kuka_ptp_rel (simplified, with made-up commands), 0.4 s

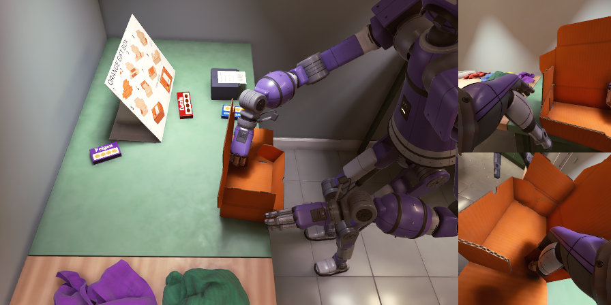R joints 60 16 -46 73 53 -64 -31, 534 -18 819, -2 -6 -100, 46 89 -6, 0, tips 15 39 123, 19 53 125, 4 49 122, -11 46 119. L joints 1 32 -3 118 8 -27 58, 458 233 883, 52 -42 -75, -85 -38 -38, 96, tips 16 12 123, 21 -105 125, 4 -106 125, -13 -107 122. Torso joints 478. Base. Camera 729 719 1773, -12 -63 -77, -99 12 6

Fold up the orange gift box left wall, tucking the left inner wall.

R: PTP_REL {A1 -0.02, A2 0.02, A3 -0.01, A4 0.07, A5 -0.03, A6 -0.01, A7 0.05}
R: GRIP(0.5)
L: PTP_REL {A1 8.63, A2 8.15, A3 -6.55, A4 -4.97, A5 9.21, A6 -0.78, A7 -0.55}
L: SET_thumb({thumb_x -0.2, thumb_y -2.2, thumb_z 0.8})
L: SET_index({index_x 0.0, index_y 2.3, index_z 0.6})
L: SET_middle({middle_x 0.0, middle_y 1.3, middle_z 0.0})
L: SET_ring({ring_x 0.0, ring_y 1.5, ring_z 0.0})
